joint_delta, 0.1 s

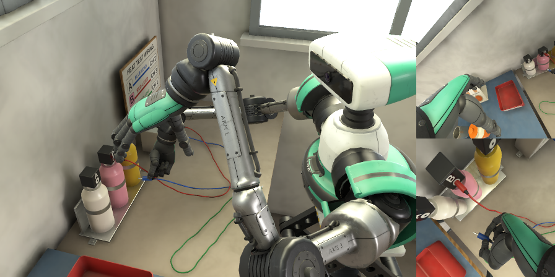R joints 54 36 -43 96 59 -87 133, 565 -100 192, 21 79 -57, 16 -60 -78, 1, tips 18 35 106, 18 57 108, 7 45 62, -10 43 56, -22 42 51. L joints 111 44 -50 96 76 -116 44, 461 205 569, 0 0 -100, -100 0 0, 96, tips 15 12 123, 21 -106 124, 4 -106 125, -13 -107 122, -28 -104 102. Torso joints 274. Base. Camera 338 723 989, 4 -80 -60, -100 -5 0

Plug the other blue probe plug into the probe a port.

R529424508423497502599499t501508496i502492496m500500501r500500500l500500500 L500500500500501500500500 B500500500
